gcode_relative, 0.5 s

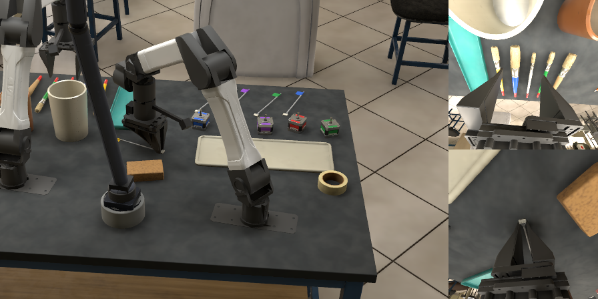R 267 -14 12, 0 1 -100, -97 25 0, 13. L 397 295 121, -2 -2 -100, -2 100 -2, 75. Camera -1174 -436 1050, 81 14 -57, 19 -98 3

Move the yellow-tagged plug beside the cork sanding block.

T1 G91 G1 X13.1 Y-1.1 Z2.3 A-0.9 B-3.6 C0.4 S65.7
T2 G91 G1 X0.0 Y0.0 Z0.0 A0.0 B0.0 C0.0 S24.1
